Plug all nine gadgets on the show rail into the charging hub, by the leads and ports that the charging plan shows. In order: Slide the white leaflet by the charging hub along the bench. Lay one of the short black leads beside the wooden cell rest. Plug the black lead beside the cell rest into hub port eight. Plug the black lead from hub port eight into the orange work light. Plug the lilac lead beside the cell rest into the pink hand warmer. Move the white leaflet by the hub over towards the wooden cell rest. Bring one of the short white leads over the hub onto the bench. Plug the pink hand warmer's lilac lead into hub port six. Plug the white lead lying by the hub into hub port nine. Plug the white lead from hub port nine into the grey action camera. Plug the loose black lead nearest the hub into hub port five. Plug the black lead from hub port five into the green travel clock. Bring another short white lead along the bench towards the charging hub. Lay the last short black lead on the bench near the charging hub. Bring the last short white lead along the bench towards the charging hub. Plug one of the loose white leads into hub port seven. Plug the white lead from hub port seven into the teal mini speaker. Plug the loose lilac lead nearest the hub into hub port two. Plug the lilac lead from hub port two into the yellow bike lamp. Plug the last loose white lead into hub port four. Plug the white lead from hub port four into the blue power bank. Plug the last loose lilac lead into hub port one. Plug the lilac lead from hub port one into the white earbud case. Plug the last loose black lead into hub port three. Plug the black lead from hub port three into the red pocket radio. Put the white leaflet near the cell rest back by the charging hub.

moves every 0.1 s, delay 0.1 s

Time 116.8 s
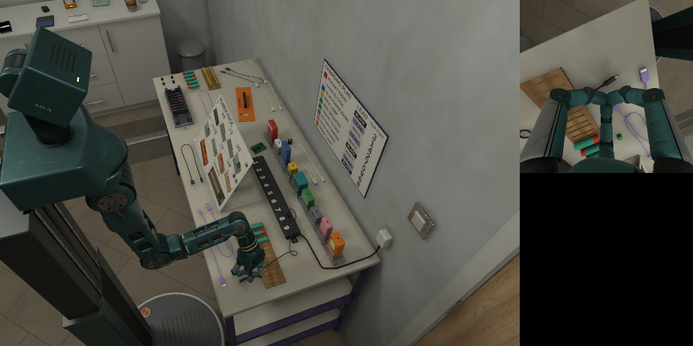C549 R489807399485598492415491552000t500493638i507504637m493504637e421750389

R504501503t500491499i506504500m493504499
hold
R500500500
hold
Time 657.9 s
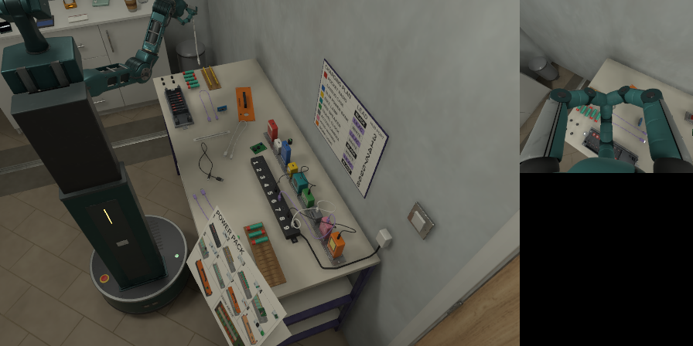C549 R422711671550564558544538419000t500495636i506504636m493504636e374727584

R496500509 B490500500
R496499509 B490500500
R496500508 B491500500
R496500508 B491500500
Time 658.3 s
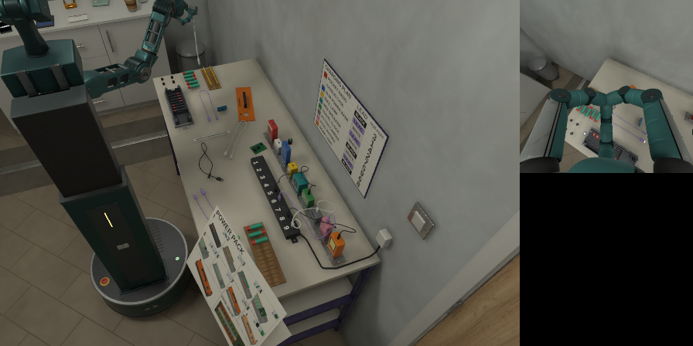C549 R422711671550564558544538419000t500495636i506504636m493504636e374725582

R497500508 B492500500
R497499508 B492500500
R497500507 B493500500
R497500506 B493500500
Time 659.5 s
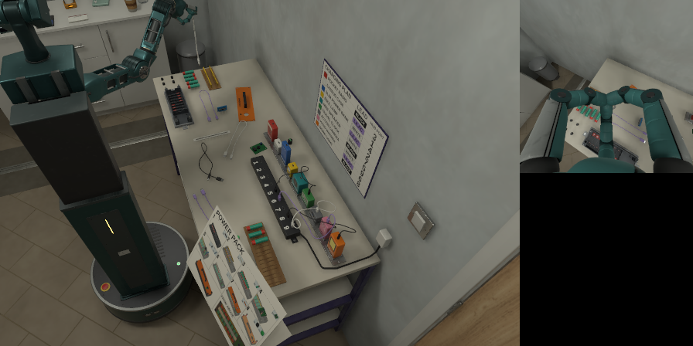C549 R422711671550564558544538419000t500495636i506504636m493504636e374720577

R499500502 B498500500
hold
R500500500
hold
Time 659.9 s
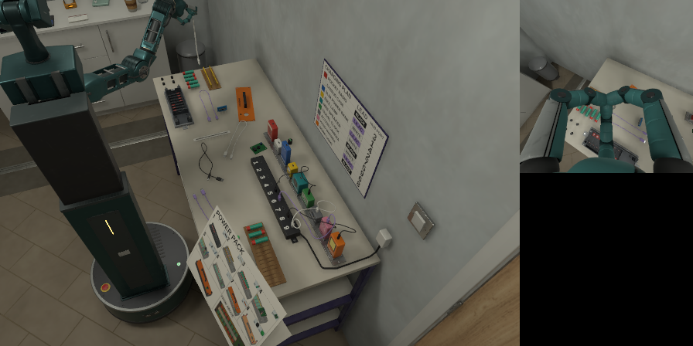C549 R422711671550564558544538419000t500495636i506504636m493504636e374720577

hold
hold
R499500500
R498500500
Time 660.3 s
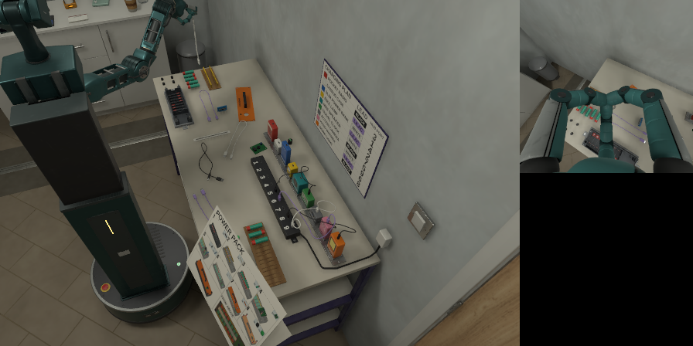C549 R422711671550564558544538419000t500495636i506504636m493504636e374720577

B500500499
B500500498
B500500497
R499500500 B500500496
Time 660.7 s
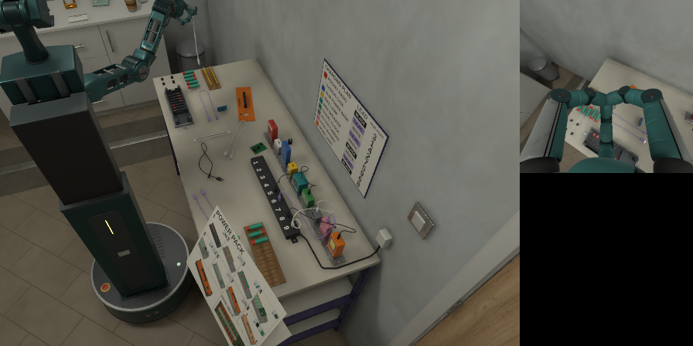C549 R422711671551564558544538419000t500495636i506504636m493504636e374720577

R497500501500499500500 B501500496
R496499501 B501500495
R495500502 B501500495
R494500502500499500500 B500500494
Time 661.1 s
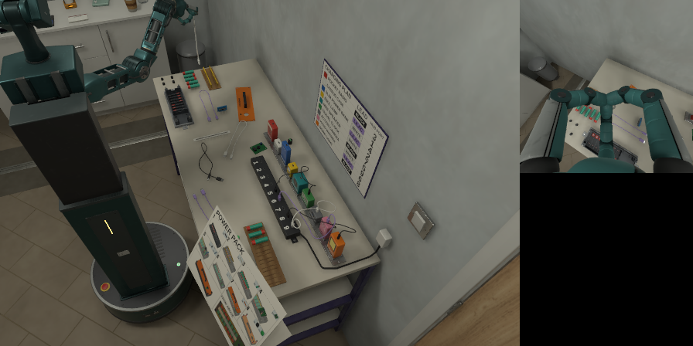C549 R423711671551564558544538419000t500495636i506504636m493504636e375720577

R493500502 B500500494
R494499502500499500500 B500500493
R493499502500499500500 B501500492
R491500503500498500500 B501500491
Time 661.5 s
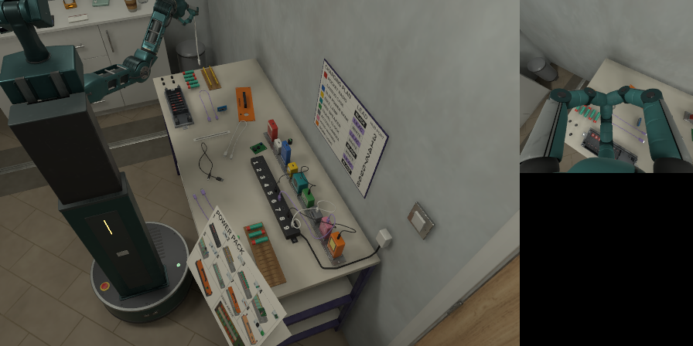C549 R424711670551564557543538418000t500495636i506504636m493504636e375720577

R490501504 B501500491
R490500504500498500500 B501500491
R489499503 B501500490
R488499503500498500500 B501500489
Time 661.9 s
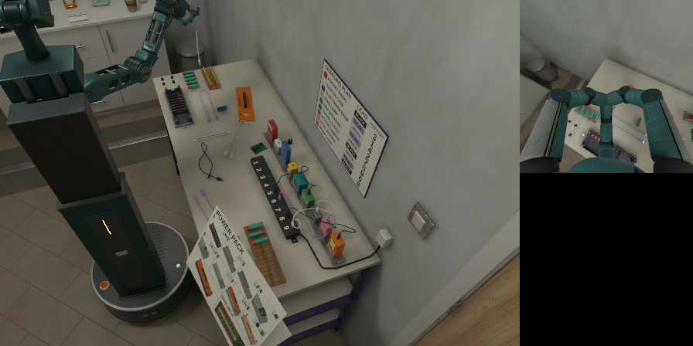C549 R425711670551564557543538419000t500495636i506504636m493504636e376721577

R487500504500498500500 B501500488
R487500505500498500500 B501500488
R487500506500498500500 B502500487
R485500506500497500500 B502500487
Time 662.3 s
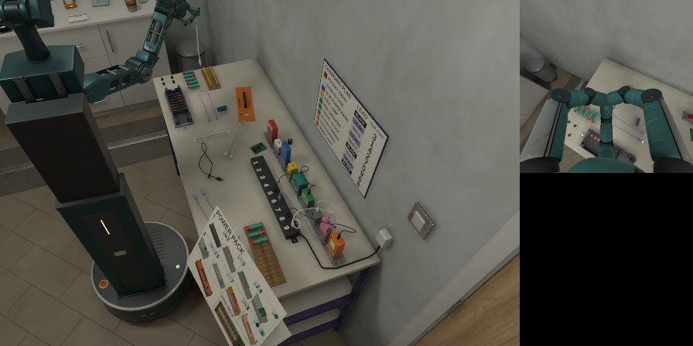C549 R425711670552564557543538418000t500495636i506504636m493504636e376722577

R484500506500497500500 B501500486
R483500506500497500500 B501500486
R484500505500498500500 B502500485
R483500506500498500500 B502500485
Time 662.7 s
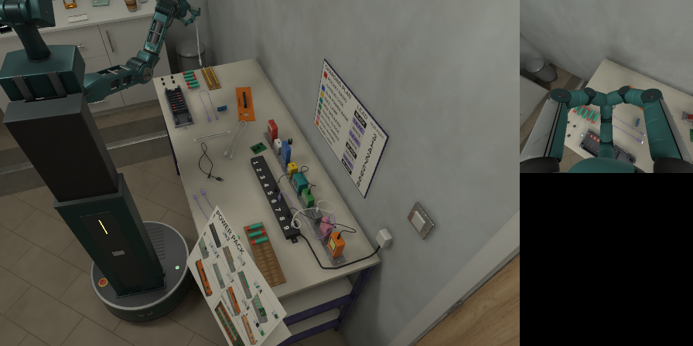C549 R426711669552564557543538418000t500495636i506504636m493504636e377723578

R481500507500497500500 B501500484
R480499507500496500500 B501500484
R481499507500497500500 B502500483
R481499507500497500500 B502500482
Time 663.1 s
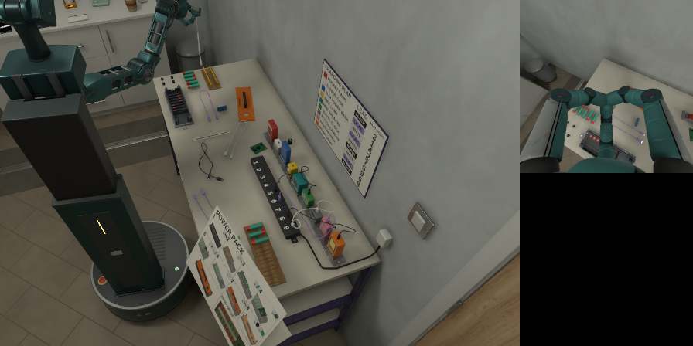C549 R426711669552564557543538418000t500495636i506504636m493504636e378724578

R480500508500497500500 B502500482
R478500508500496500500 B502500481
R477500508500496500500 B502500481
R478500508500496501500 B502500481
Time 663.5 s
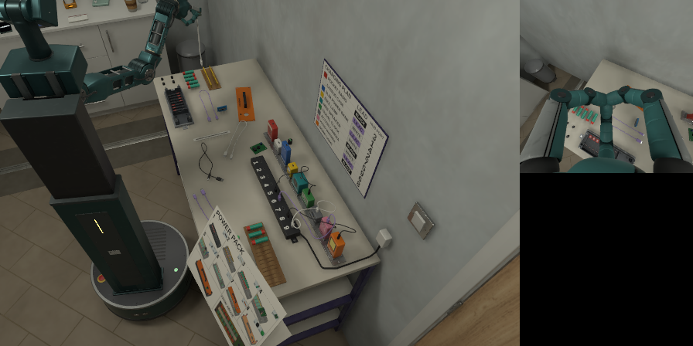C549 R427711669552564556542538418000t500495636i506504636m493504636e379725579

R477500509500496501500 B502500481
R476500509500496500500 B502500480
R475500510500496500500 B502500479
R476500509500496500500 B502500478
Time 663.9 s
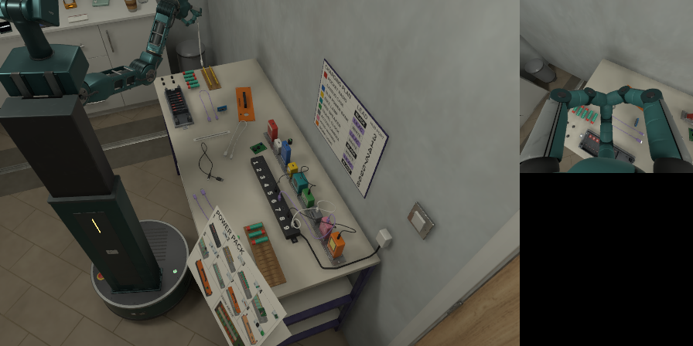C549 R428711669552564556542538418000t500495636i506504636m493504636e380726580

R475500509500496500500 B502500478
R474500510500496500500 B502500478
R473499511500496500500 B502500478
R473500510500496500500 B502500477
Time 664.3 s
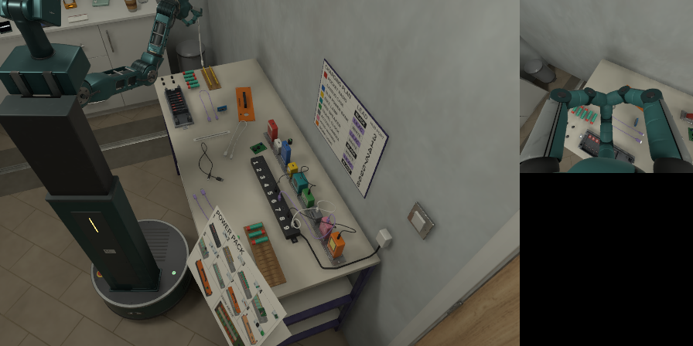C549 R428711668552564556541539418000t500495636i506504636m493504636e381727580

R472500510500495500500 B503500477
R472500510500495500500 B503500477
R472500512500495500500 B502500477
R472501511500496500500 B502500476
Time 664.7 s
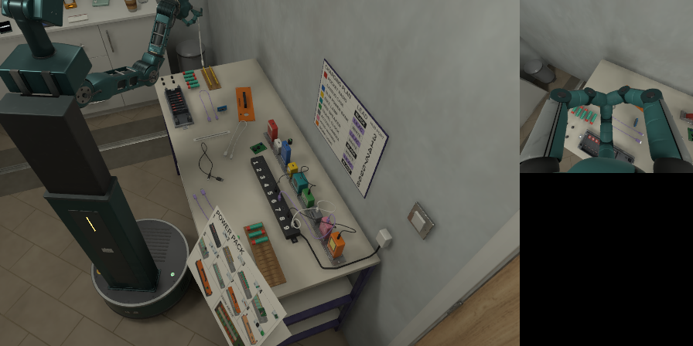C549 R429711668553564556541538418000t500495636i506504636m493504636e382728581

R472500510500496500500 B503500475
R471499511500495500500 B503500475
R471499512500495500500 B502500475
R469500512500495500500 B502500475
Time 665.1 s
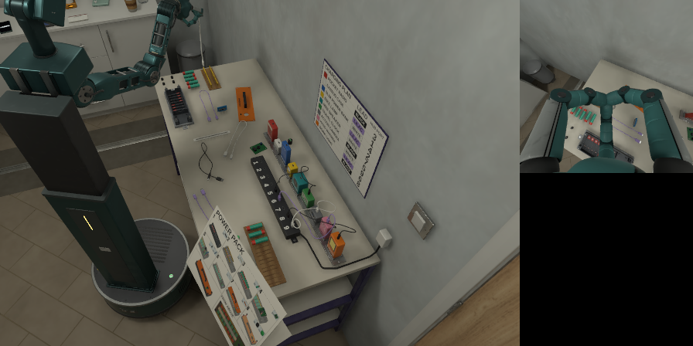C549 R429711668553564556541538417000t500495636i506504636m493504636e383729582

R469500511500495500500 B503500475
R469500512500495500500 B503500475
R469500513500495501500 B502500474
R469500513500495501500 B502500474
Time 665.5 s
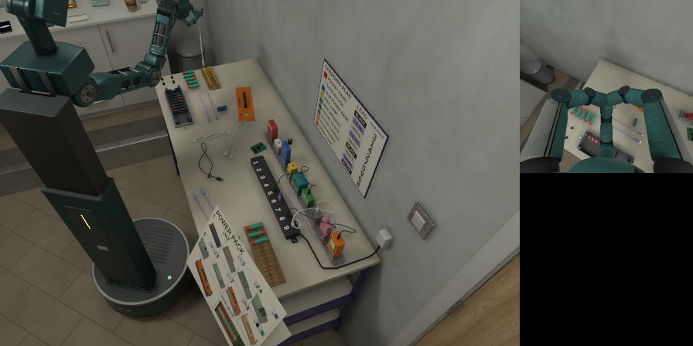C549 R429711668553564556541538417000t500495636i506504636m493504636e383730582

R469500511500495500500 B503500474
R468500512500494500500 B503500474
R468500513500494500500 B503500474
R468499513500495500500 B503500474
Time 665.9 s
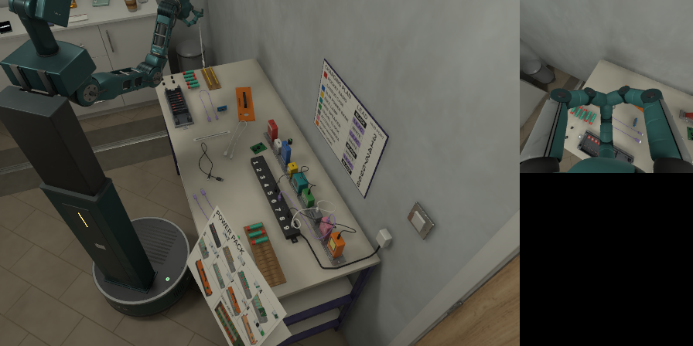C549 R430712668553564556541539417000t500495636i506504636m493504636e385731583

R468500512500495500500 B503500473
R468500512500495500500 B502500473
R468500512500495500500 B502500473
R467499513500494500500 B503500473
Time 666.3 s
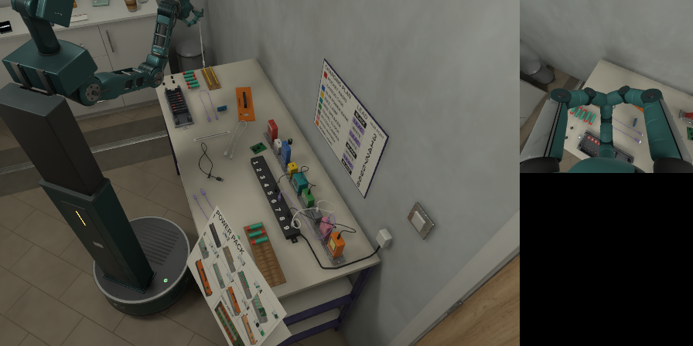C549 R430711667553564555540538417000t500495636i506504636m493504636e385732584

R467500513500494500500 B503500473
R468500514500495500500 B503500474
R467501514500495500500 B503500474
R467500513500494500500 B503500473
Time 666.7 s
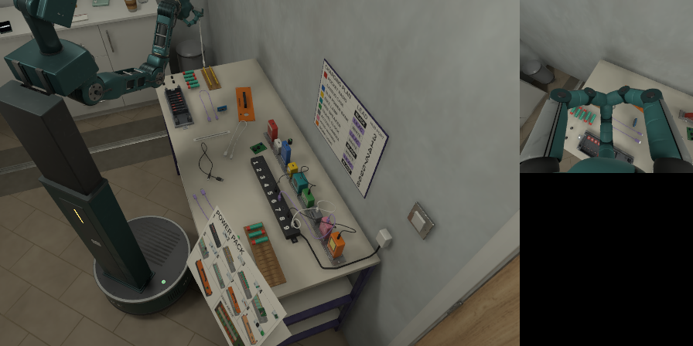C549 R430711668553564555540538417000t500495636i506504636m493504636e386733584

R467500512500494500500 B502500473
R468499512500495500500 B502500473
R467499512500495501500 B503500473
R468500513500495501500 B503500473
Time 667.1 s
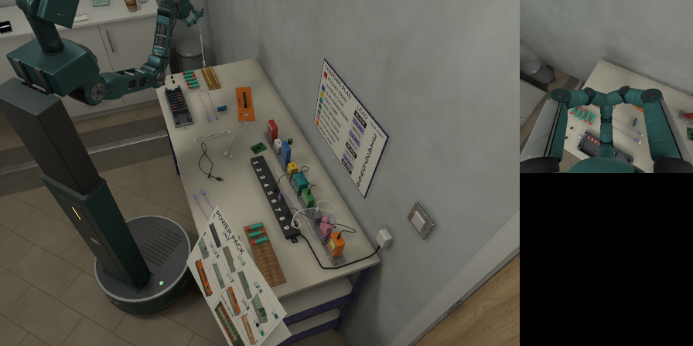C549 R430711667553564555540538417000t500495636i506504636m493504636e387733585

R468501514500494500500 B503500474
R467500514500494500500 B503500474
R467499512500495500500 B503500474
R468499512500495500500 B502500473
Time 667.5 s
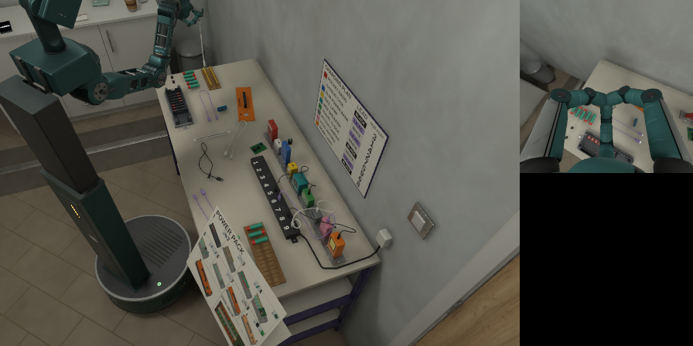C549 R430711668553564556541538417000t500495636i506504636m493504636e388734585

R468500512500495500500 B502500474
R468500512500494500500 B503500474
R468500513500494500500 B503500475
R469500513500495500500 B502500475
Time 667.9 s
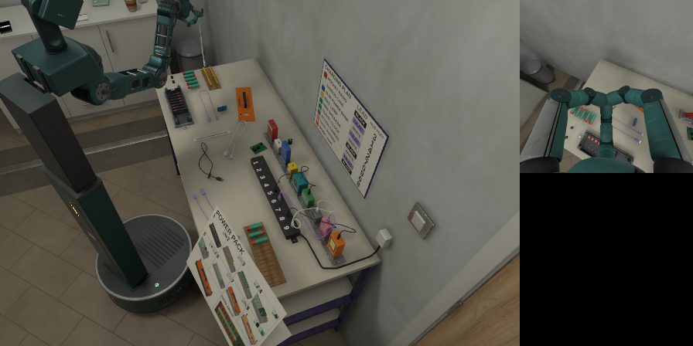C549 R430711667553564556541538417000t500495636i506504636m493504636e389734585

R469500513500495500500 B502500475
R469500512500495500500 B503500475
R469500511500495500500 B503500475
R470500512500495500500 B502500475
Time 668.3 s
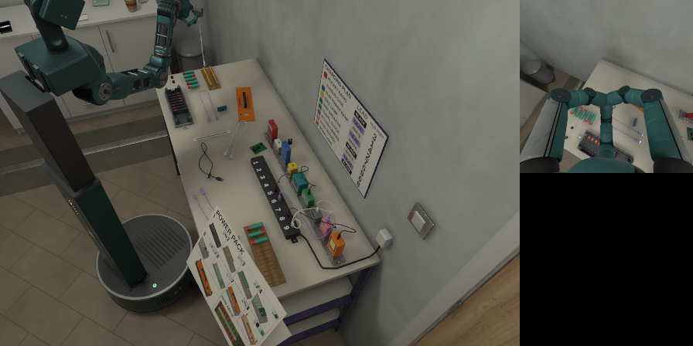C549 R429711668553564556541538417000t500495636i506504636m493504636e389734586

R470500512500495500500 B502500476
R470500512500495501500 B503500476
R469500512500495501500 B503500477
R471500512500495500500 B502500477
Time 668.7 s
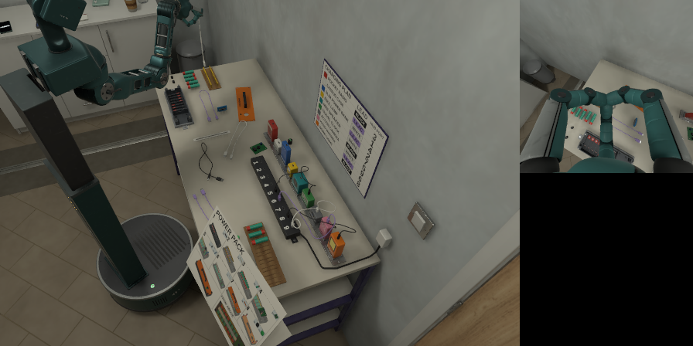C549 R429711668553564556541538417000t500495636i506504636m493504636e390735586

R472500511500495500500 B502500477
R472500510500495500500 B502500477
R471499511500495500500 B503500478
R473500511500496500500 B502500478
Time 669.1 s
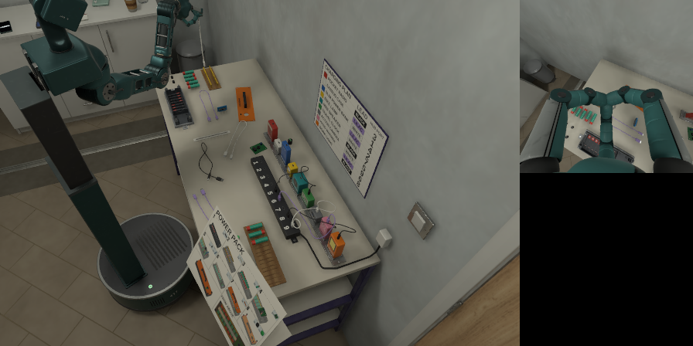C549 R429711668553564556541538417000t500495636i506504636m493504636e390735586

R473500511500496500500 B502500478
R473500511500495500500 B502500479
R473499510500495500500 B503500480
R474500510500496500500 B502500480
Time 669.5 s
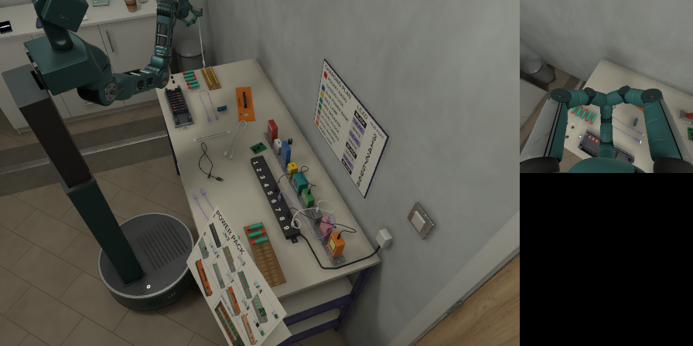C549 R428711668553564556541538417000t500495636i506504636m493504636e391735586

R475500510500496500500 B502500480
R476500509500496500500 B502500481
R476499509500496500500 B502500481
R476500509500496500500 B502500481
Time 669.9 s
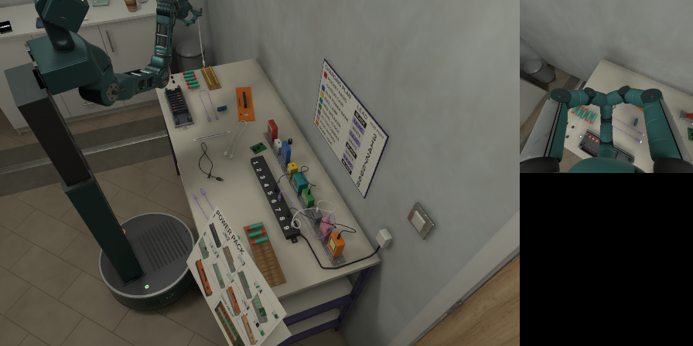C549 R428711668553564556541538417000t500495636i506504636m493504636e391735586

R477500509500496500500 B502500482
R478500509500496500500 B502500483
R478500509500496500500 B501500483
R478500509500496500500 B501500484
